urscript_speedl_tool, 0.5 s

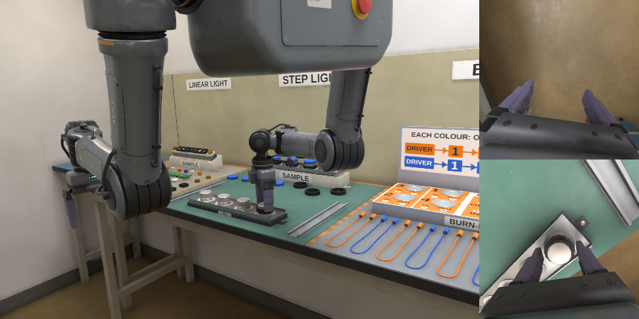R 56 401 1149, 0 100 0, 27 0 -96, 64. L -384 318 894, 0 100 0, -78 0 -63, 94. Base. Camera 450, -1 21 98, 100 6 0

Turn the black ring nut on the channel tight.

speedl(in_tool([0.000, 0.001, 0.000, 0.01, 0.00, -0.25]), a=5) # right
rq_move(116) # right
speedl(in_tool([0.000, 0.000, 0.000, 0.00, 0.00, 0.00]), a=5) # left
rq_move(0) # left
set_base([0.000, 0.000, 0.000])
